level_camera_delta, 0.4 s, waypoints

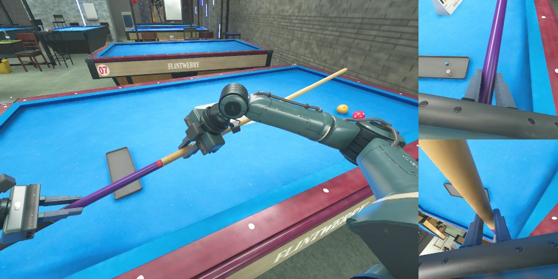R -69 322 391, -59 80 15, 48 49 -73, 19. L -346 408 270, 68 53 51, 45 24 -86, 23. Base. Head -24 36. Camera 555, 0 59 81, 100 0 0

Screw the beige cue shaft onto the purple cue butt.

R499499501469509486481 L500500499526492514477 E500500
